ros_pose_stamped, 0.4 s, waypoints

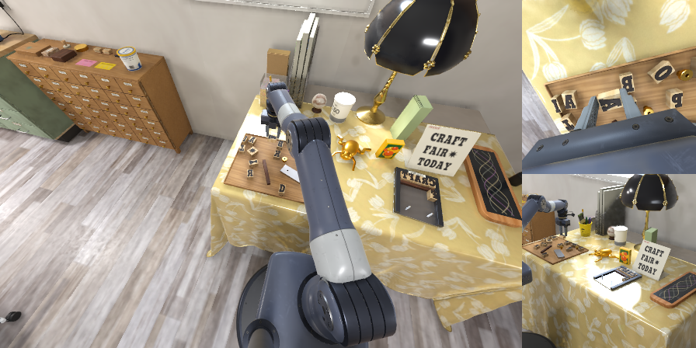R 676 296 80, 1 1 -100, 5 -100 -1, 41. Base. Camera 10 174 751, 54 15 -83, 26 -96 0
pose: {position: {x: 0.6765, y: 0.2963, z: 0.0801}, orientation: {x: -1.000, y: -0.025, z: -0.004, w: 0.007}}
gripper: {position: 0.0410}
base: {forward: 0.0000, left: 0.0000, turn_left: 0.000}

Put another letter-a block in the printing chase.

pose: {position: {x: 0.6616, y: 0.1976, z: 0.0877}, orientation: {x: -0.992, y: -0.126, z: -0.004, w: 0.004}}
gripper: {position: 0.0349}
base: {forward: 0.0000, left: 0.0001, turn_left: 0.000}
